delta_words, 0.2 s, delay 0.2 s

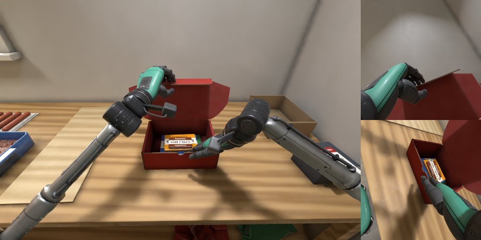R 108 396 309, 16 97 -19, -60 25 76, 30, tips 55 104 75, 27 144 96, 4 154 102, -18 145 98, -40 123 85. L -28 202 487, 42 49 77, 0 84 -54, 18, tips 15 -30 124, 21 -62 125, 4 -65 125, -12 -66 121, -27 -66 109. Base. Head -1 27. Camera 1310, 0 57 82, 100 0 0

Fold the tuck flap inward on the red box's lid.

R up 6 tipaway 0 close 1t501500501i500499502m500500499l500500500 L up 41 away 11 tipnear 4 close 2t500499500i500500500m500501500r500503501l500501500 B500500500 E500501
